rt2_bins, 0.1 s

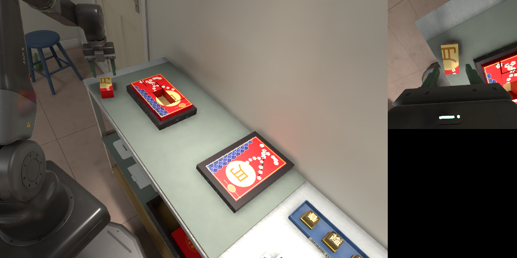R 538 310 106, 1 -1 -100, 79 -61 1, 65. Camera 54 -410 668, 60 33 -73, 57 -82 9

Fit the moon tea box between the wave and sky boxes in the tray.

0 128 128 127 128 128 128 105
